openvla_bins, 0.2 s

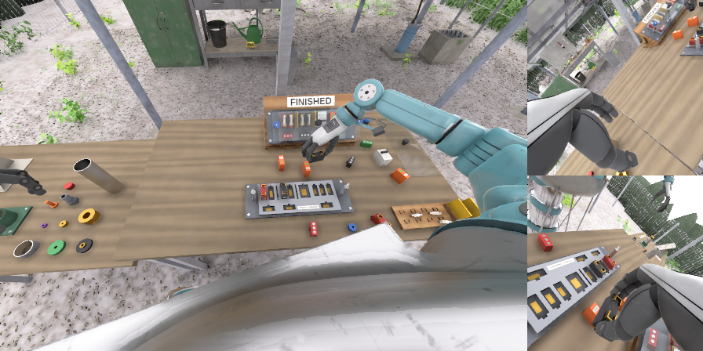R 186 -71 609, 0 54 84, -96 23 -15, 49, tips 16 15 124, 21 78 125, 4 79 125. L -487 65 346, 0 54 84, -21 82 -53, 66, tips 15 -6 124, 21 -88 125, 4 -87 125. Base. Head -18 57. Camera 588, 0 -55 -84

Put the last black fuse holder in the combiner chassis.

111 143 116 129 90 70 90 128 129 128 128 127 128 128 127 128 128 128 128 128 128 128 176 128 128 128 128 128 128 128 128 128 128 128 128 128 128
